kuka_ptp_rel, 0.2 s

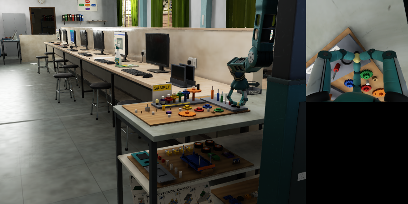R joints 14 0 84 -35 -61 -119, 389 -132 811, -1 0 -100, -43 90 1, 16, tips 0 -16 136, 14 8 136, -14 8 136. Torso joints 813. Base. Camera -960 968 1241, 89 -38 -24, -40 -92 0

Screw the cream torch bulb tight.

PTP_REL {A1 0.00, A2 -0.13, A3 0.11, A4 0.08, A5 0.60, A6 -0.93}
GRIP(0.2)
SET_thumb({thumb_x 0.0, thumb_y 0.4, thumb_z -1.7})
SET_index({index_x -1.3, index_y -1.4, index_z -2.6})
SET_middle({middle_x 1.4, middle_y -1.4, middle_z -2.7})
